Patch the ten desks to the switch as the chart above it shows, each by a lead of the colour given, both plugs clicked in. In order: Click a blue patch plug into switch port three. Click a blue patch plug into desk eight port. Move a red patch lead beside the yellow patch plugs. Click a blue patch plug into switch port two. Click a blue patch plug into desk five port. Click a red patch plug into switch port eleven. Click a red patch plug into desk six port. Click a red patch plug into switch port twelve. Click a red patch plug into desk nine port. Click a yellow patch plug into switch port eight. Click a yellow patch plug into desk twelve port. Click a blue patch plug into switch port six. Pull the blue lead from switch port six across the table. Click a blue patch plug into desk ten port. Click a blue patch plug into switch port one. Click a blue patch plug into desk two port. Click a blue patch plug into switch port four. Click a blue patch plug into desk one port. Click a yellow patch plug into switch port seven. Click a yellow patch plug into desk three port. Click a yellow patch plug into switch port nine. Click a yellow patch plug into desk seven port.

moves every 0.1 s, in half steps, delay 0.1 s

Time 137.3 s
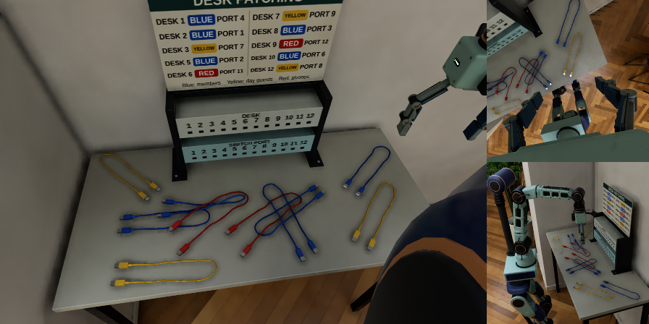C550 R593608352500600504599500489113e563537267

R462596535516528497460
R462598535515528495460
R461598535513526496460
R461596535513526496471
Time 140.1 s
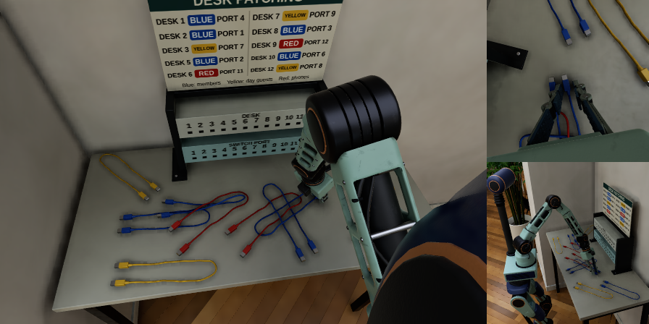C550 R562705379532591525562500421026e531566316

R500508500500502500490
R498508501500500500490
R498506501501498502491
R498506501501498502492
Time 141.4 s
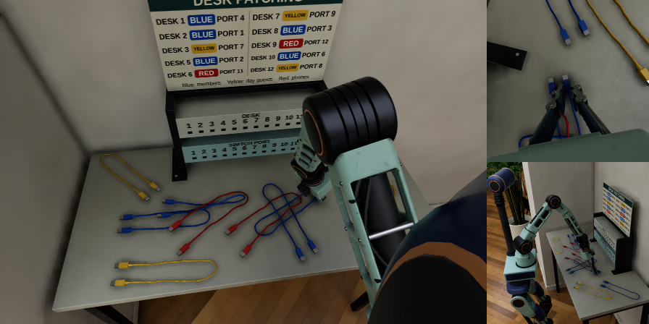C550 R562705378533591525561499421013e530566316

R487420491500488500500
R477408486500482500500
R463402482498478499500
R454406479498476499500
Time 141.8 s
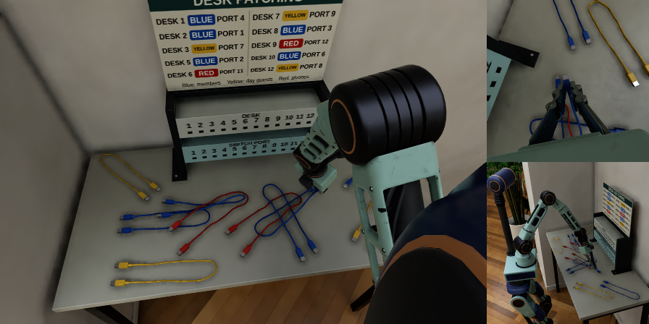C550 R558687377529591529569501428013e538552301

R447408477500476500500
R444410475500476500500
R442412474498474499500
R438414475498474499500
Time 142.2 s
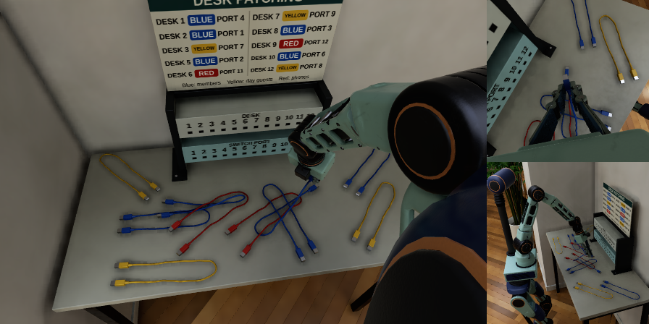C550 R546667371524591534582500442013e545542283

R431420481500476500500
R423430486500476500500
R409448497498474501500
R400468508498474501500
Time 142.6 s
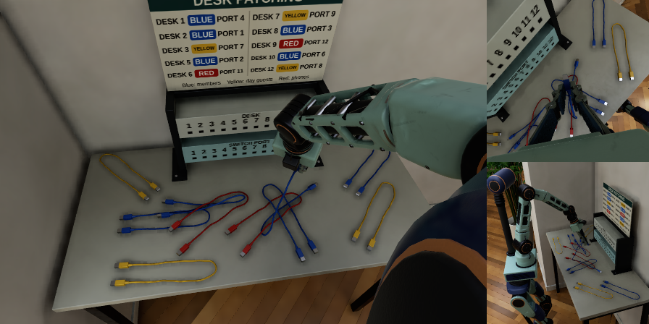C550 R533652368518591538590500457013e549539274

R397496519500474500500
R402520528500474500500
R406540535501474502500
R414552539501474502500
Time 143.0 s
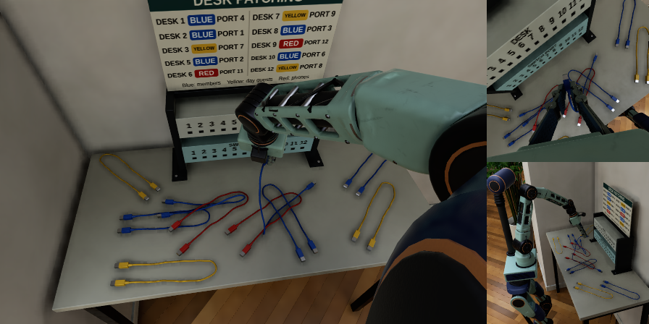C550 R511650371511591539597499475013e543541279

R418560540502474501500
R421560541502476501500
R423564542502474501500
R430566545501474502500
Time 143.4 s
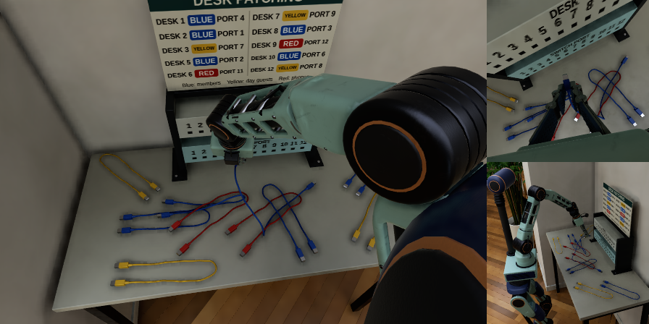C550 R492662380503591541600499494013e532548292

R443568545501478502500
R457564545503482503500
R474556537503486503500e489542547
R487542527
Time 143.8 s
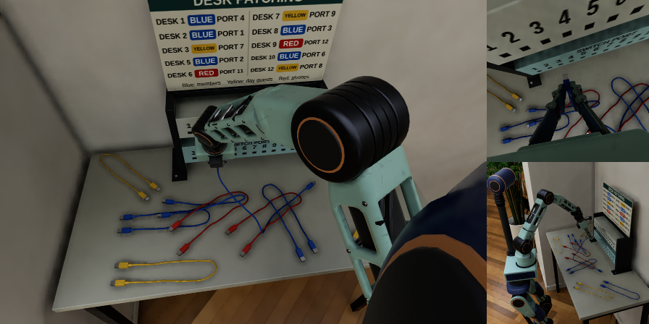C550 R478678390496591541599499512013e524562307

R498524520
R498510515
R501504510500500500500
R502502506
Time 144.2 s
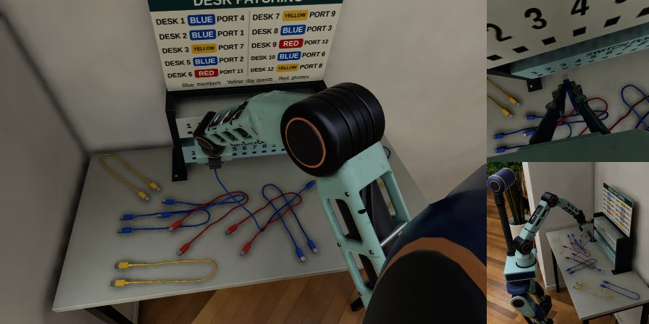C550 R477683394494591541599500514013e523565310

R501502504
hold
hold
hold
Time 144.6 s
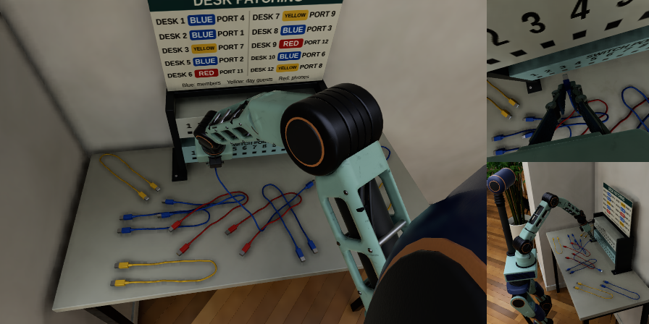C550 R477684395494591541599500514013e524565311

hold
hold
hold
R500506506
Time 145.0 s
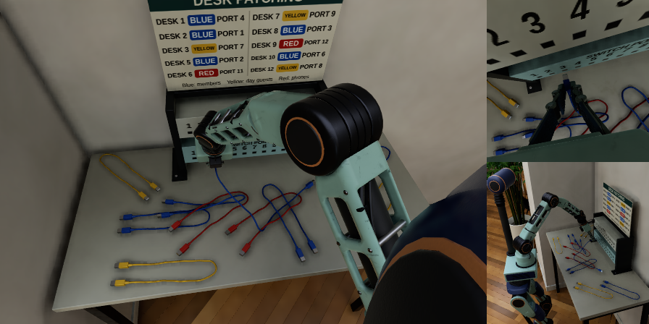C550 R477684395494591541599500514013e524565311

R499512511502500499500
R499514511
R500508508
R502504508
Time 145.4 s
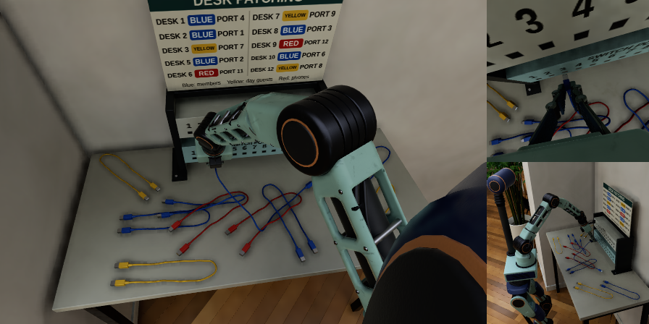C550 R477686396495591542599500514013e522567312

R500504508
R499504509
R499502511
R499500511
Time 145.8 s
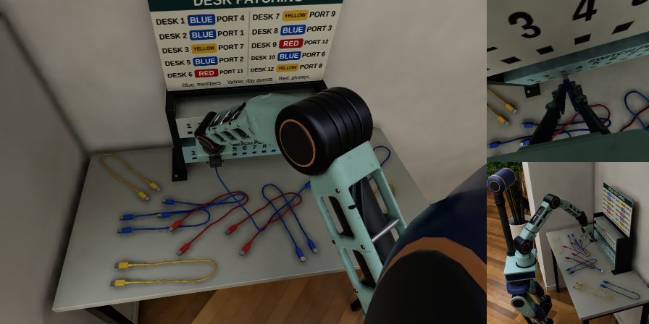C550 R477687398495591542599500514013e522569313

R498498513
R498498520502500501500
R497498524
R497498526
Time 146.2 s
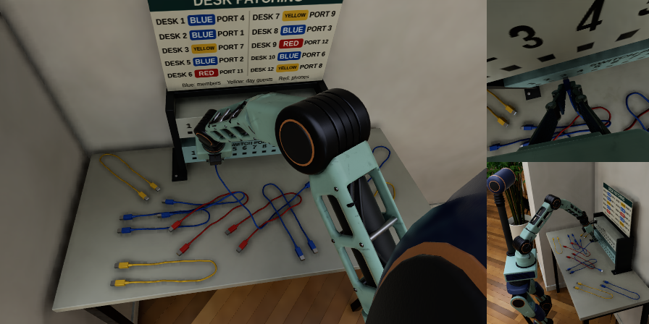C550 R477687400495591541599500514013e523570316

R497500530
hold
hold
R500500513
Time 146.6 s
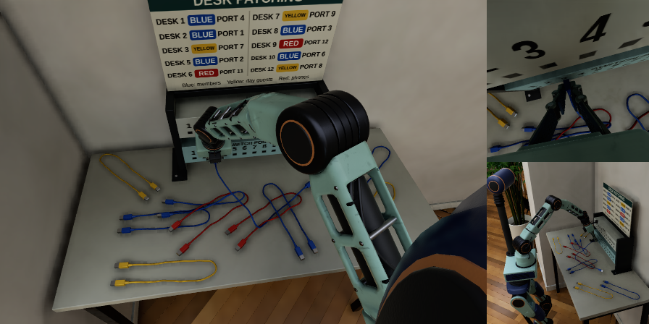C550 R477687401495591540599500514013e523572317

R499500504
R502498499
R501498498
R501498496
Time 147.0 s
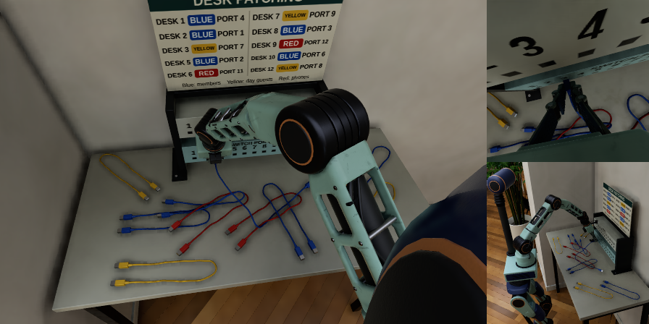C550 R477687401494591542599500514013e523570315

hold
hold
hold
R501498496500500500511
hold
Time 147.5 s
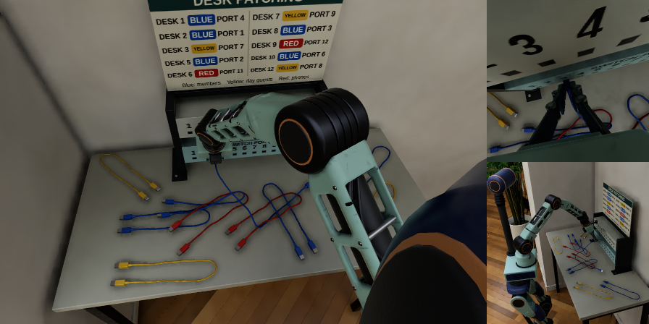C550 R477687401494591542599500514013e523570315

hold
hold
R503490495
R506472486500502500500
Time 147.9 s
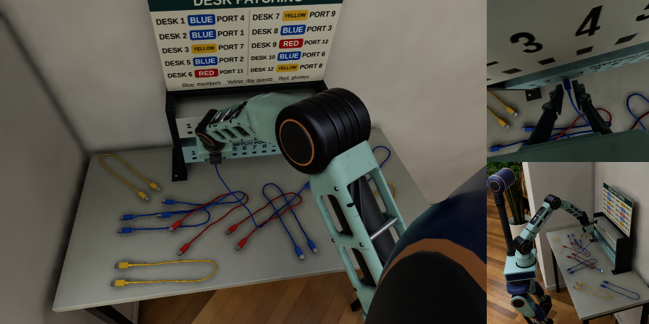C550 R477687401494591542599500514024e523569314

R522456476499508502500
R548452471495520506500
R572464476496528507503
R586484482495532510500
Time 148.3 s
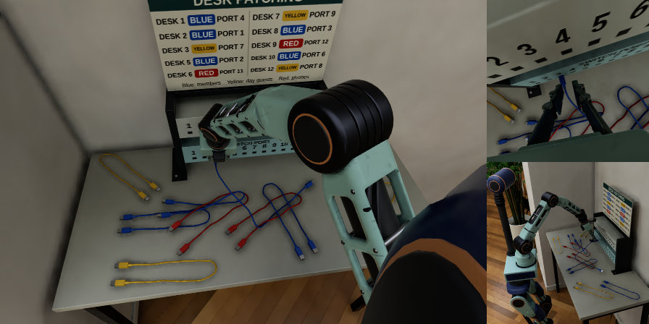C550 R484677395496591541600503503024e528560307

R591502489495532512500
R594510492497532511500
R596512491497532511500
R594510492497532511500
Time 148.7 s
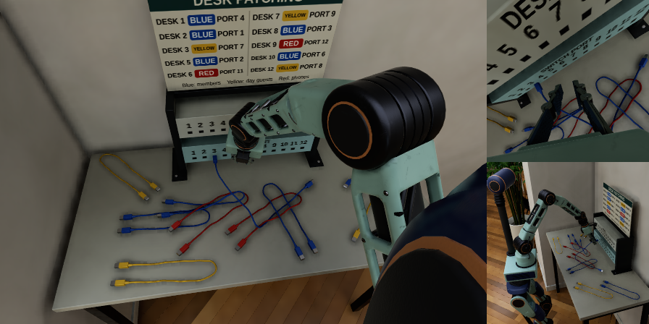C550 R505678393497591540597512479027e536555305

R594512494499534511500
R594512492499534511500
R592512493501532510500
R594512494501532510500
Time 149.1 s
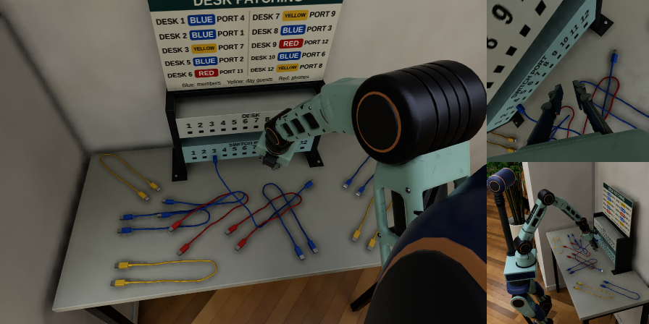C550 R523680391499592540589519458027e542553304

R594514492501532510500
R594514492503532510500
R586520493505530509500
R575530492505528509500
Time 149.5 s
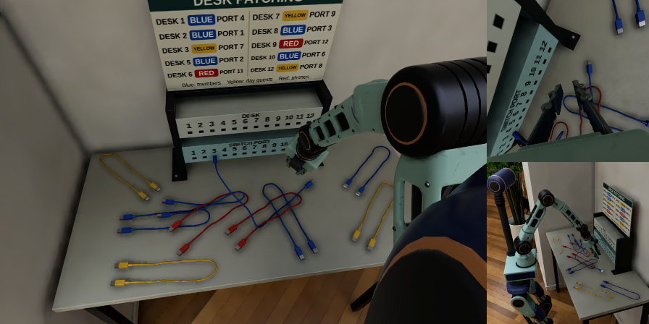C550 R546683390502591542572528436027e550552305

R555536494502520506500
R530536497501512502500
R512528498
hold
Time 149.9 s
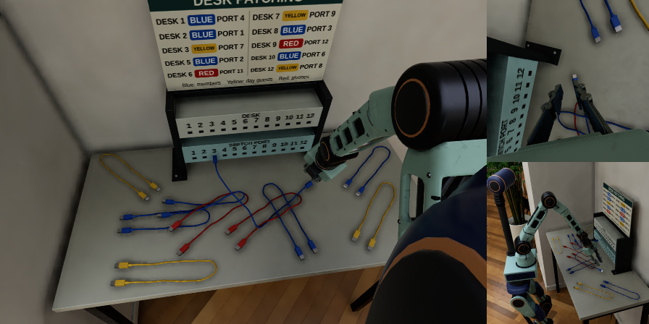C550 R556691389504590543561532428027e552555310

hold
R500500500
hold
R500512500501500502500
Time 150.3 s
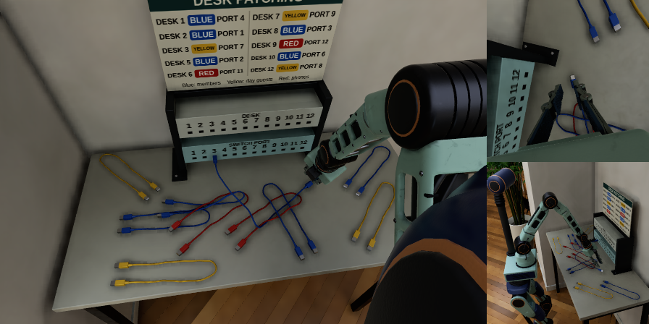C550 R556692389504590543562532428027e551555310

R499532498503498503500
R499546498506496505500
R498546499
R499536498503500503500
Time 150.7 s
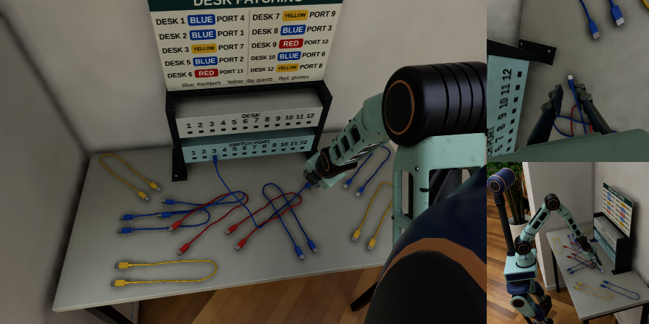C550 R556699388501589545562535430027e553560315

R500526500
R502516499
hold
hold
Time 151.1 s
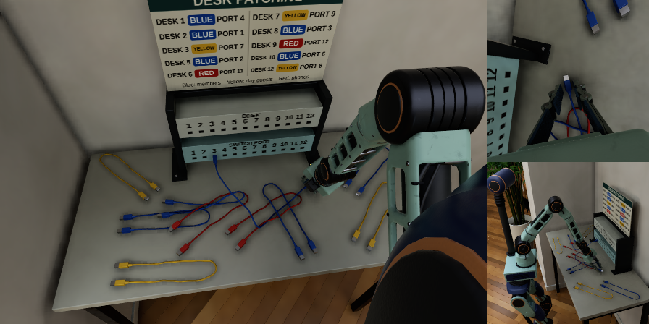C550 R556703388501589546561536430027e553562318

R498504501500498500473
hold
hold
hold
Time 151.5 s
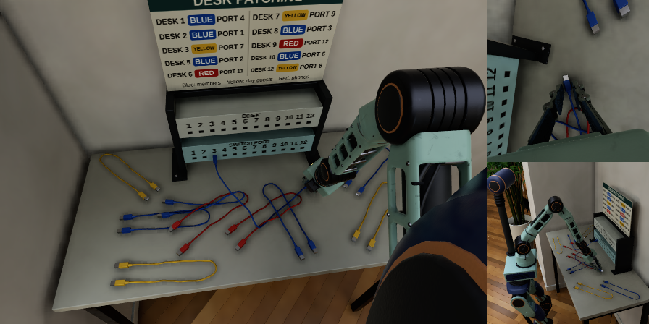C550 R556704388500589546562536430017e553562318

hold
hold
hold
hold
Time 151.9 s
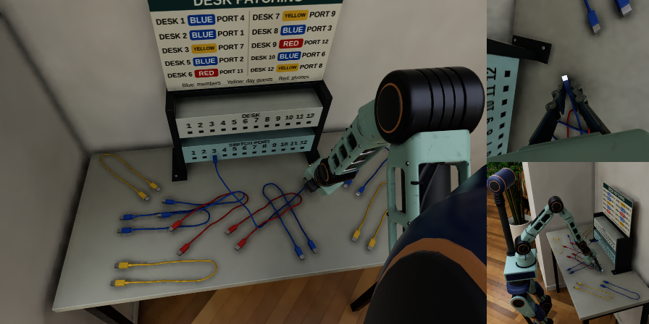C550 R556704388500588547562537431013e554562318

R499476496498500499500
R493450490495498497500
R475432474488490495500
R457432457482484495500
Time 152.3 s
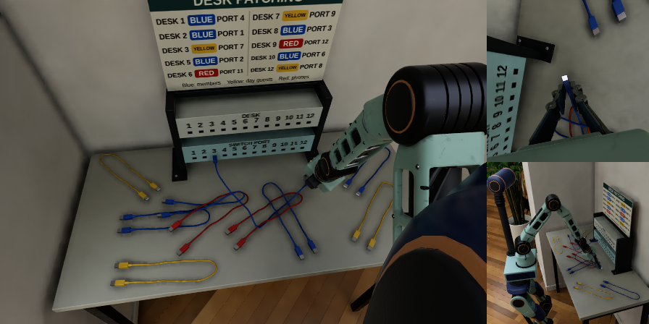C550 R554695385500590543565532431013e554555310

R444448440479480494500e502460445
R433466431479478492500e495470456
R429478426477478492500e489478464
R426482422475478493500e488484468
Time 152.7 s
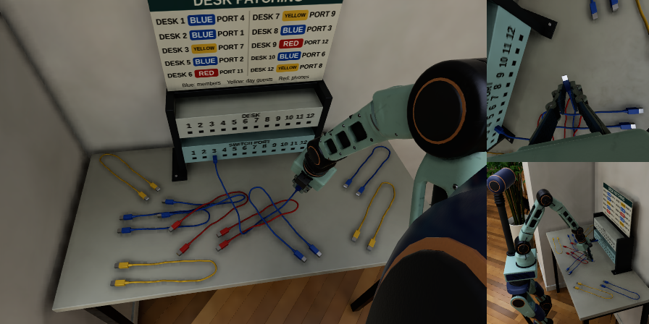C550 R540686371500596528577518438013e552548300

R426482422475476495500e492486473
R426482422476476497500e492488480
R426482424478478496500e490492482
R425482427480478496500
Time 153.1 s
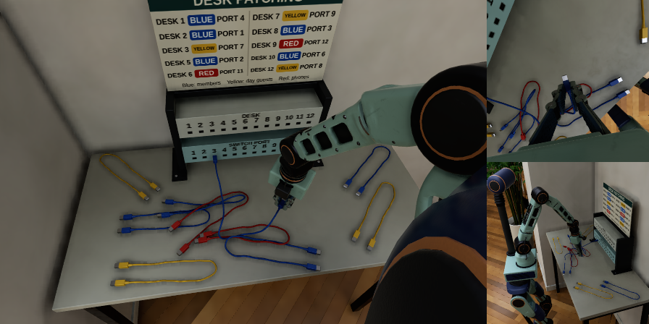C550 R524682353501599512587505451013e550545294

R421474428484476496500
R423466440491478499500
R432452471498478501500
R447440510504478499500
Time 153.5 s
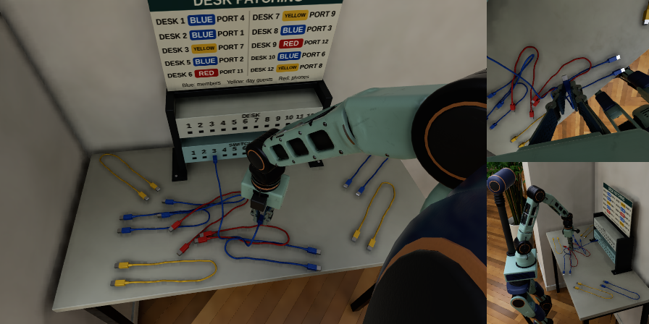C550 R508674341502600506594500466013e547543287

R479442553506478498500
R506452582508478498500
R525460595510478499500
R532462597510478497500
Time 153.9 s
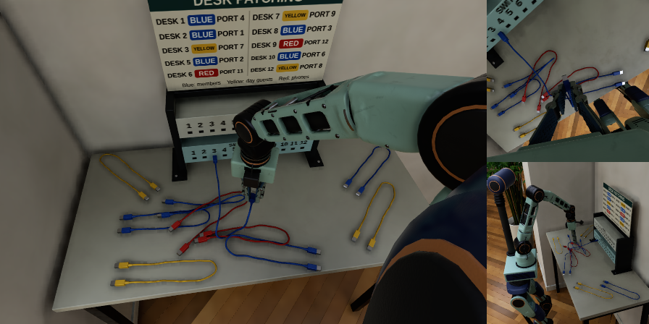C550 R507662357501599511599500483013e548543289

R534464596511478496500
R534466596513478496500
R534466596515478495500
R531470595517478495500
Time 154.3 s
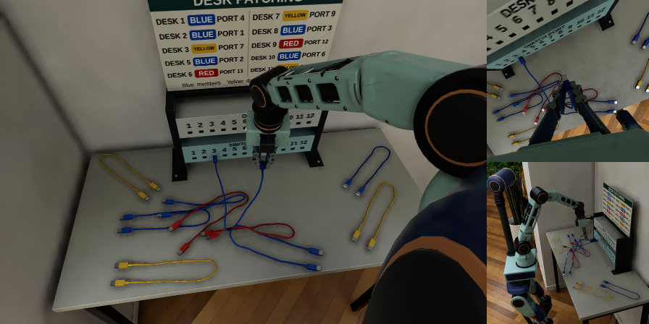C550 R515655378502598520600498500013e551546295

R526478592517480495500
R521486588515482495500
R510498568511488496500
R503506549508494498500
